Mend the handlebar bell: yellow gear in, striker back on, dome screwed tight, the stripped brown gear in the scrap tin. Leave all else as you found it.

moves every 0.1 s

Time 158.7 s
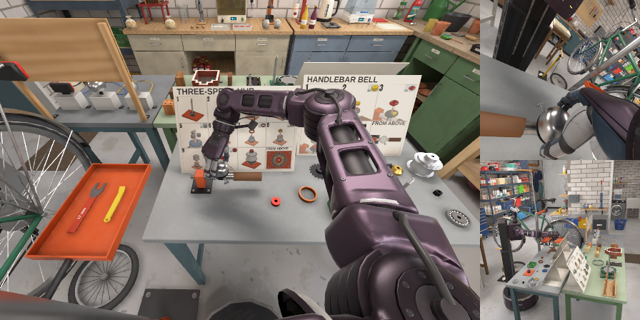C547 R484613347499600499455499411066t513500605i520579605m505579605r492534555l482532550e541553329 E473547

R500498501501484500500
Re486483499
hold
hold
hold
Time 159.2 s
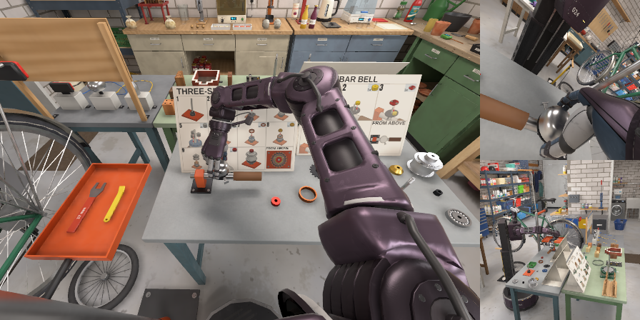C547 R484612347499600500467500405066t513500605i520579605m505579605r492534555l482532550e533544329 E473547

Rt500503500i500497500m500497500
R499500498500501499500t500505500i500495500m500495500
hold
R500500498500502500500t500505500i500495500m500495500
Rt500504500i500495500m500495500
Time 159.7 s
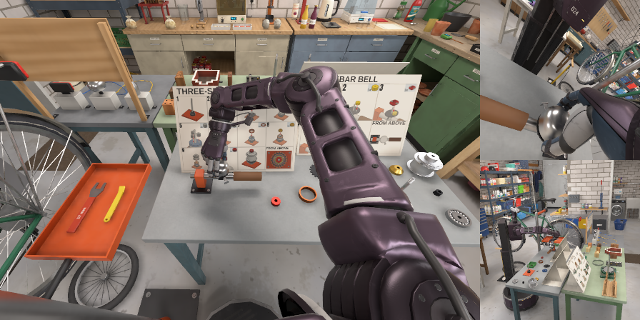C547 R484613347500600500466500406056t513505605i520574605m505574605r492534555l482532550e534544329 E473547

R500500498500503500500t500504500m500495500
R499500499500504500500t500503500i500499500m500499500e506504500
R499499499501506500500t501511500i499495500m500495499r500500499l500501499e511506500
R500499499501514500500t502520498i499492499m500492498r500500497l500500498
R500499499500524500500t502522497i499490499m500490498l501500498
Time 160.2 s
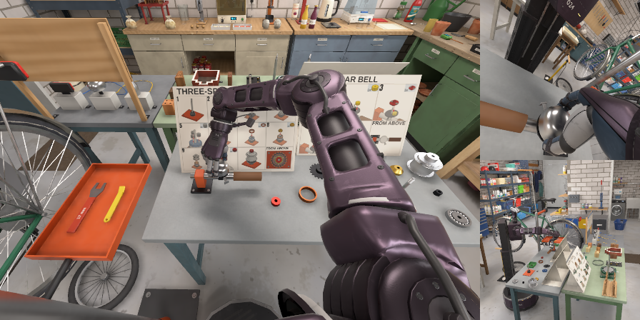C547 R484613347500600501457500410052t512507605i520572605m505571605r492534554l482533549e538546329 E473547

R500500498500540500500t502522497i499488499m500489498l501500498e542505495
R500500498500552500500t502522497m500488498r500500498l501501498e553508491
R500499498500559500500m500489498r500500498l500500498
R500499499500559500500r500500498l500500498
R500499499500551501500e528484489
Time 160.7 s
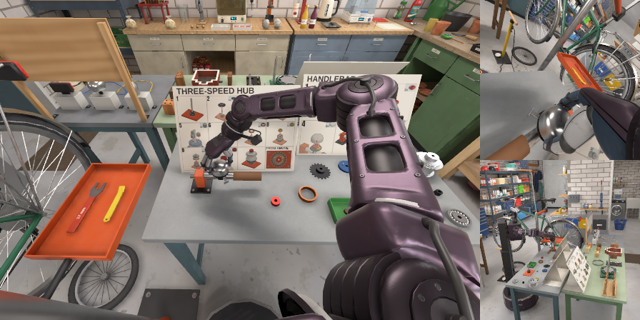C547 R484613347501600500405501469051t512508605i520571605m505571605r492534550l483533546e557545325 E473547

R500499499501542501500r499500498l500501498
R499499499501536501500
R499500499500534500500
R500499498500530500500r500501499l500501499e485466496
R500499497499526500500e496485497
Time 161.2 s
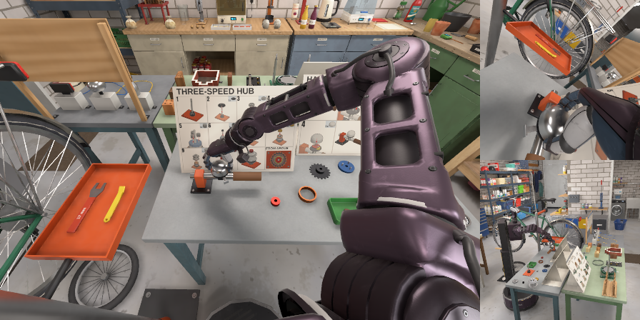C547 R484613347501600501404500529051t513508605i520571605m505571605r491534548l482534544e557531322 E473547

R499500498499524500500
R500499499500524500500
R500499499501526500500t504522497r500501499
R500499499501537499500
R500499499500551500500e487517508
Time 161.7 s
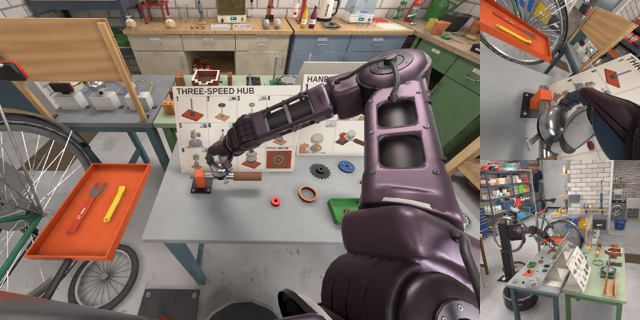C547 R484613347501600500425501566051t512508605i520572605m505571605r492535547l482535543e560537322 E473547

R499499499500561500500
R499499499501564500500e458505513
R499499499500564499500e442489509
R499500499500564499500e431474503
R500499499500564499500e426465494
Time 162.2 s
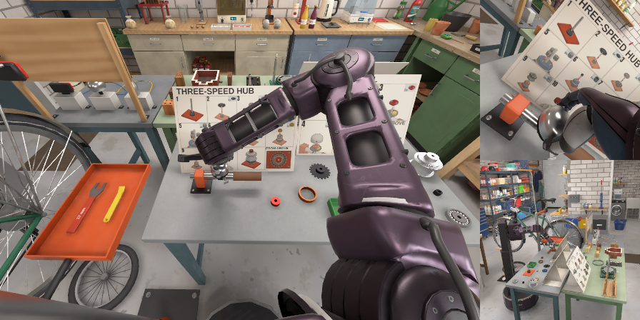C547 R484613347499600499516501599051t512508605i520571605m505571605r492536547l482535543e539535327 E473547

R500499499500564498500e428469488
R500499499500564498500e432476483
R500499499500563499500e441486483
R499499499500546499500
R499499499500524499500
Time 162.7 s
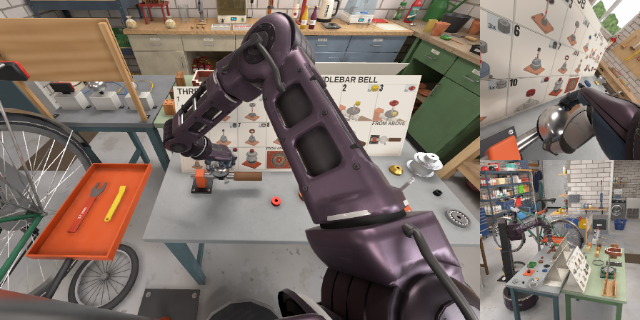C547 R484613347500600500590500543051t512508605i520571605m505571605r492536547l482535543e512525322 E473547

hold
hold
R500499498499499500500t504520498i499490500m500491499
R500499498499497500500t502508500i499496500m500496500
R500499499500494500500t500499500i500501500m500501500
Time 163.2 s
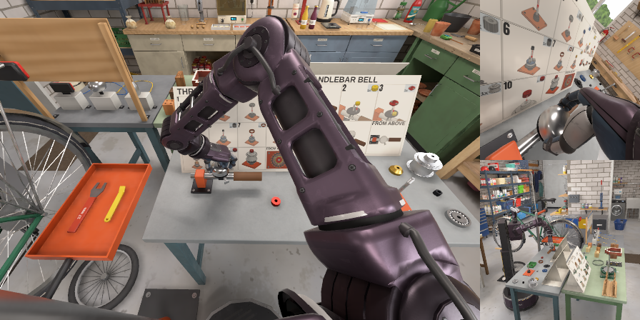C547 R484613347500600500592500539052t513507605i520571605m505571605r492536547l482535543e511526321 E473547

R500499499500488500500t499497500i500503500m500503500
R499499499500471500500t499496500i500505500m500505500e506487496
R500499498500454499500t500494500i500507500m500508500r500500502l500500502
R500499497500444499500i500505500m501505500r500499503l500499503e531490503
R500499497499441500500t500498500r500498504l501498503e554507513
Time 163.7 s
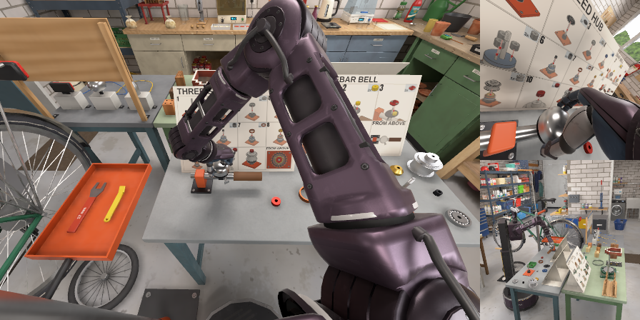C547 R484613347501600500560500580066t512500605i520578605m505579605r492535549l482534545e517521321 E473547

R499500498499441501500r500499505l500499504e571523518
R499500499500441501500r500500503e579535515
R500500499501442501500r500500503l500500503e580541507
R500500499501442501500e576544499
R500499500500441501500r500500502e567541492
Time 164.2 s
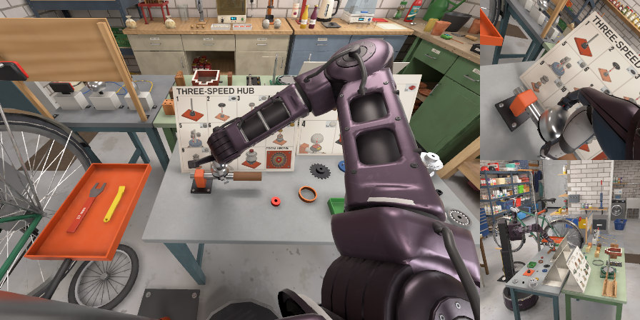C547 R484613347501600499468501595066t512500605i520579605m506579605r492534554l482533549e550535325 E473547

R501499500500442500500
R501500501500450501500r500500501
R500499500500459501500
R499499500500465501500e504493497
R499499501500467500500e502505500
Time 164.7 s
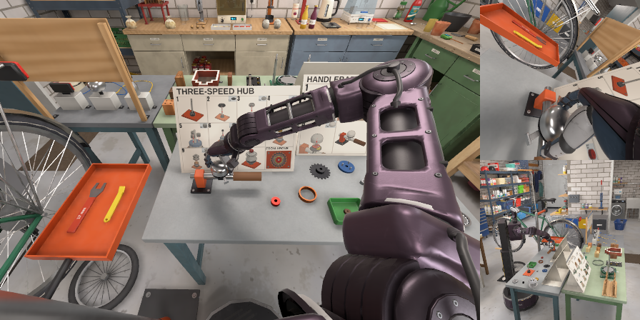C547 R484613347501600500410501544066t512500605i520579605m506579605r492534555l482533550e562538322 E473547

R499500501500466500500e506521501
R499500500500465501500e506532502
R500500499500463501500e502537503
R500499498500455500500
R500500498500447500500
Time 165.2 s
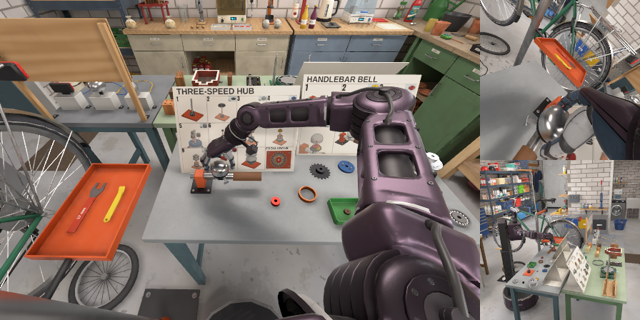C547 R484613347501600500401501486066t512500605i520579605m506579605r492534555l482533550e562551323 E473547

R498499498500441501500
R498500499500442501500e455508513
R499500499500451500500e456497511
R499499499501461499500e461487508
R499499498501466499500
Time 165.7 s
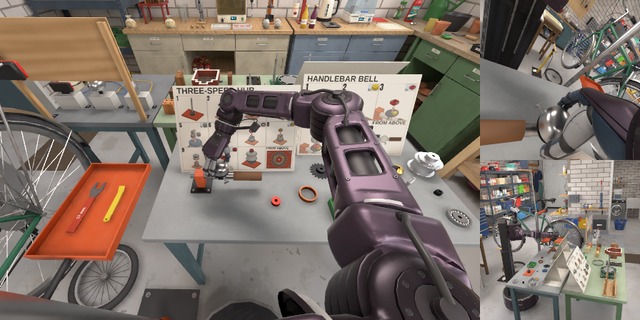C547 R484613347499600500445499417066t512500605i520579605m506579605r492534555l482533550e545554328 E473547

R500499498501472500500e460465502
R500500499
hold
R501499499500499499500
hold
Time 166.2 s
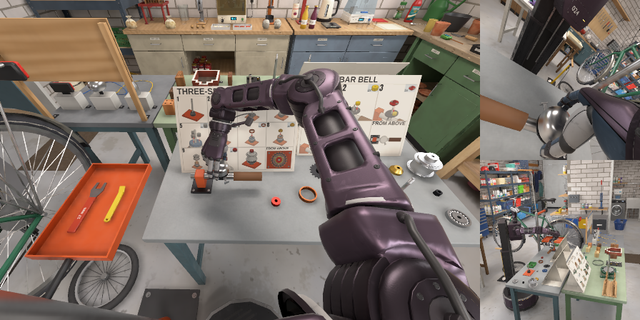C547 R484613347499600500467500406066t512500605i520579605m506579605r492534555l482533550e535545329 E473547

hold
hold
hold
R500500499500501500500t500504500i500496500m500495500
hold
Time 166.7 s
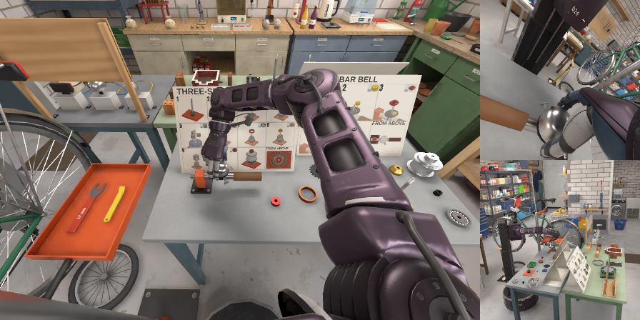C547 R484613347500600500467500406062t512502605i520577605m505576605r492534555l482533550e534545329 E473547

R500500499500502500500i500496500m500495500
Rt500504500i500496500m500495500
R499499499501502500500t500504500i500496500m500495500
R499499499501502500500i500496500m500499500
R500499499500504500500t500499500i500499500m500501500
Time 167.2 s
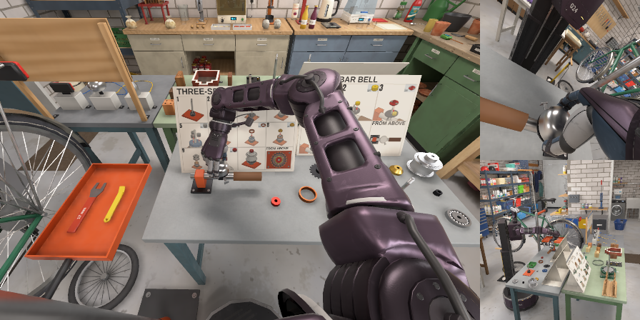C547 R484613347500600500464500407054t512506605i520572605m506573606r492534555l482533550e535545329 E473547

R500500499500506500500t501507500i500497500m500496499r500500499
R500500499500514500500t501515499i499493500m500491499r500500497l500500498
R500499499500524500500t502522498i499489500m499488498l501500498e526506499
R500499499500540500500i499489499e545511495
R500500499500553500500t501522497i499488499m500488498r500500498l501501498e554509491
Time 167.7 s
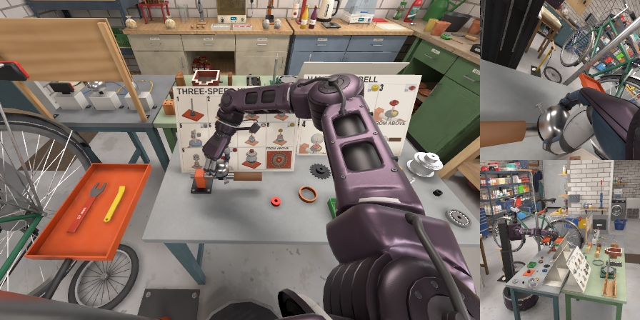C547 R484613347500600500431501428051t512508605i520571605m505571605r492534553l483533548e544547328 E473547

R500499499501562500500r500500498
R500499499501561500500r500500498l500500498
R500499499500551501500t502521497r500500498l500500498
R499499499500538501500
R499499499500530501500r500500498l500500498e498470495
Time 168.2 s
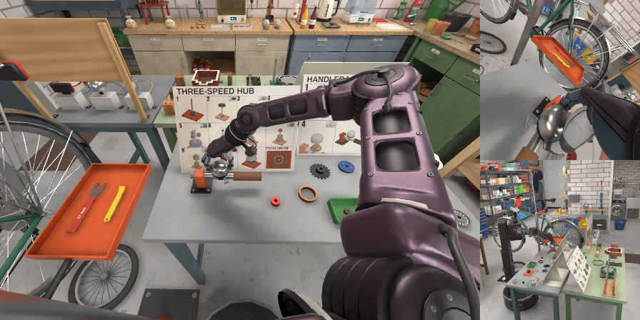C547 R484613347501600500400501502051t512508605i520571605m506571605r492534550l482534545e560541323 E473547

R499499499501528500500e488463496
R500499499500527500500e487468496
R500499498500525500500r500501499l500501499e494483497
R500500498499523500500
R500499498500523500500e514516500
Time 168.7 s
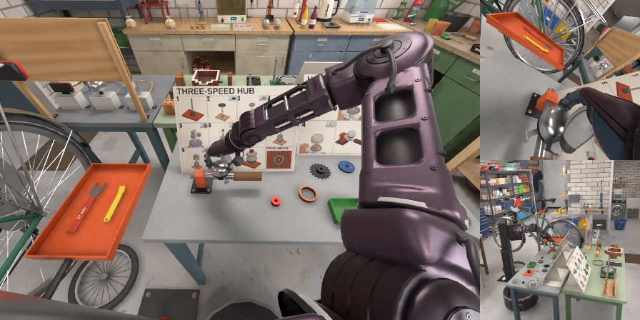C547 R484613347500600500409500542051t512508605i520571605m506571605r492535548l482534543e557530322 E473547

R500499499500524500500e517526501
R500499499500525500500r499501499l500501500e513530502
R500499499500537499500
R500499499500551499500
R499499499501561500500
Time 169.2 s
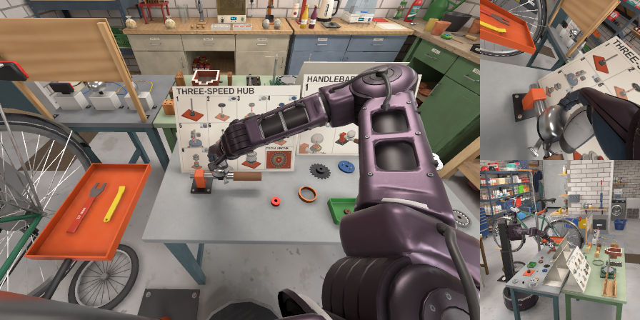C547 R484613347501600499449501586051t512508605i520571605m506571605r491536547l482535543e559541324 E473547

R499499499501563500500e454498513
R499499499500563500500e438479509
R499499499500564499500e427464502
R500499499500564499500e427465495
R500499499500564498500e432472490
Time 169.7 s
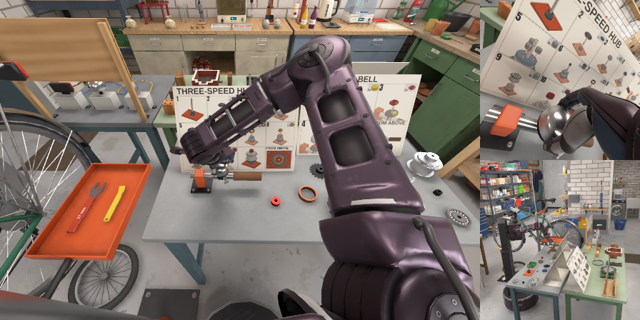C547 R484613347499600499548501588051t512507605i520571605m506571605r491536547l482535543e532533327 E473547

R500499499500564499500e438481487
R500499499500562499500e446487485
R499498499500543499500e465493489
R499498499500521500500
hold
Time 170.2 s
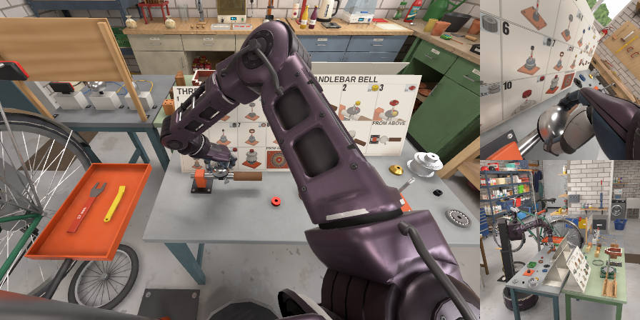C547 R484613347500600500593500537051t511507605i520571605m506571605r491536547l482535543e512527322 E473547

Rt504522497
hold
Rt502512499i499494500m500494499
R500499499500498500500t500501500i500499500m500499500
R500499499500496500500t499498500i500502500m500502500
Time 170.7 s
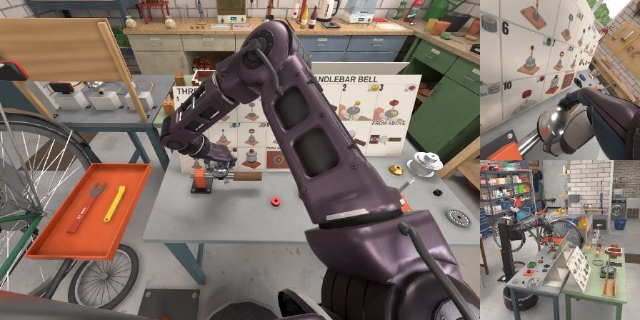C547 R484613347500600500593500538053t511505604i520571606m505571605r491536547l482535543e512527322 E473547

R499499498500492500500t499496500i500504500m500504500
R499499498500481499500t500494500i500507500m500508500r500500501l500500501
R500499499500464500500t501495500i500506500l500498502e511486497
R500499499500449500500t501497500m500504500r500499505l501498505
R501499498500442500500r500499503l500499503e538493505
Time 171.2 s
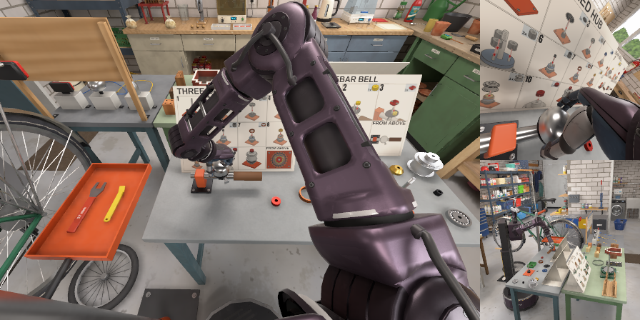C547 R484613348500600500561500579067t512500605i520578606m505579605r491535550l482533546e516523321 E473547

R500499497500441500500t501500500l500500502e555509512
R500500498500442500500r500498503l500500501e569523514
R499500499500441501500e576533510
R499500499500441501500l500500501e578539503
R500499499500441501500r500500501l500500501e573542496
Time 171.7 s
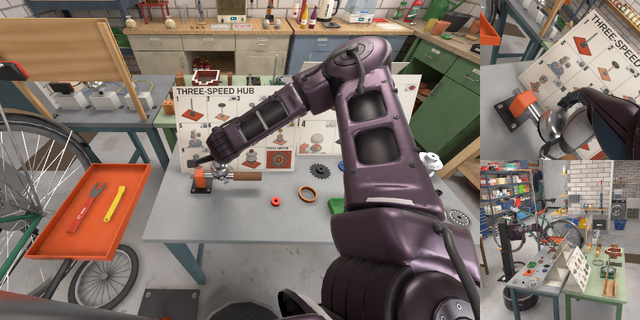C547 R483613347501600499469501595067t512500605i520579606m505579605r491533554l481533548e546532326 E473547

R501500500500441500500r500501501l500500501e562539491
R501500501500445501500
R501500501500453501500r500501501l501500501
R499499500500461501500e507494496
R499499500500466501500e504498498
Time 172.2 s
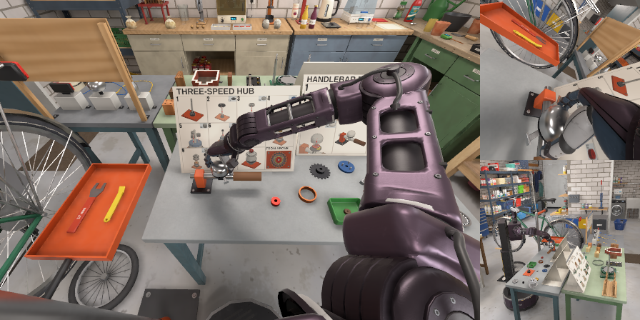C547 R484613347501600500410501544067t512500605i520579606m505579605r491534555l482533549e563540322 E473547

R499499500500466501500e504511500
R500500501500465501500l500499501
R500500500500463500500
R500500499500457500500
R499499498500449500500
